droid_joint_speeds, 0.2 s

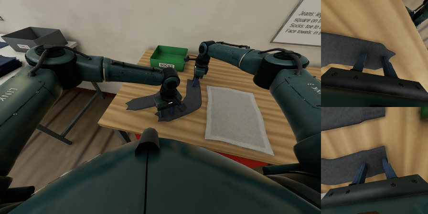R joints 85 27 -100 45 98 -76 -54, 624 -265 835, 2 5 -100, 95 -30 1, 45. L joints 91 2 -107 88 91 -73 -78, 404 -64 834, 0 0 -100, -29 96 0, 45. Torso joints 354. Base. Head -5 52. Camera 103 -6 1275, 61 -5 -79, -9 -100 0

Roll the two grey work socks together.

[0.00, 0.00, 0.00, 0.01, 0.00, 0.00, 0.01, 0.59, 0.00, 0.00, 0.00, 0.00, 0.00, 0.00, 0.00, 0.59, 0.000, 0.000, 0.000, 0.00, 0.00, 0.00]
